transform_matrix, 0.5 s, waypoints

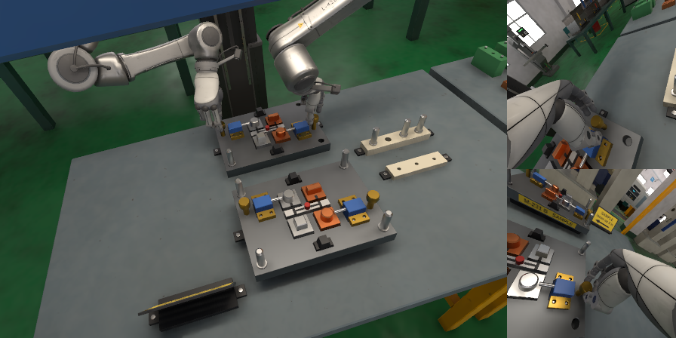R 353 -143 75, -1 0 -100, 92 -38 0, 7, tips 16 37 133, 27 69 136, 6 51 129, -11 46 60. L 433 124 84, 0 1 -100, 82 -58 -1, 40, tips 14 -22 134, 26 -79 135, 7 -79 136, -11 -43 71. Base. Camera 1077 -161 643, -67 9 -74, 26 96 -11
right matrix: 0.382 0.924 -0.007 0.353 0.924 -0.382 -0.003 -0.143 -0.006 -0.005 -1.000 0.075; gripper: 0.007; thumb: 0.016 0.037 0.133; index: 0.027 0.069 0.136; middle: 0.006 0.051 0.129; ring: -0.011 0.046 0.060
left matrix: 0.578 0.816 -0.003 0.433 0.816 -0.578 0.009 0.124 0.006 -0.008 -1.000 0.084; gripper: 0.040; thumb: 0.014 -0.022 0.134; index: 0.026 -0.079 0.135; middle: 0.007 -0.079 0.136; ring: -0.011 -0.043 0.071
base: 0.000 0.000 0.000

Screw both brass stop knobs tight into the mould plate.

right matrix: 0.384 0.923 -0.005 0.355 0.923 -0.384 0.004 -0.137 0.001 -0.006 -1.000 0.076; gripper: 0.000; thumb: 0.020 0.065 0.121; index: 0.023 0.049 0.129
left matrix: 0.577 0.817 -0.004 0.433 0.817 -0.577 0.009 0.125 0.005 -0.008 -1.000 0.101; index: 0.025 -0.080 0.135; middle: 0.007 -0.079 0.135
